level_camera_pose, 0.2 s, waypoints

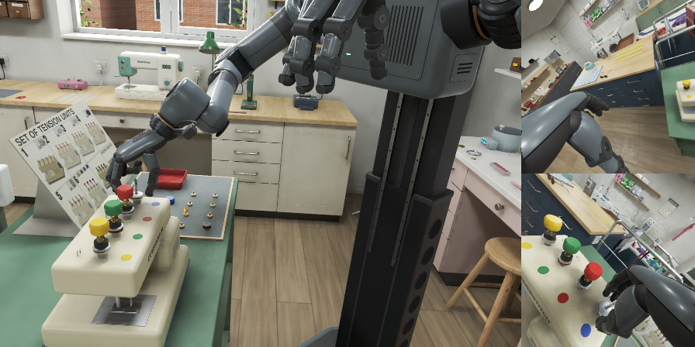R -241 382 753, -3 100 -1, -96 -4 -29, 36, tips 16 20 124, 26 73 125, 6 73 125, -13 40 67. L 83 56 393, 0 100 0, 78 0 62, 96, tips 17 13 122, 29 -106 123, 6 -107 125, -18 -107 121. Camera 597, 2 40 92, 100 -6 0
R440595438497600499404496471036t500500500i500500500m500500500r500500500 L521514348500600500578500562096t500500500i500500500m500500500r500500500

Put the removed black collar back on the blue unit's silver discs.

R440589439497600499404496471037i500499500r500500499
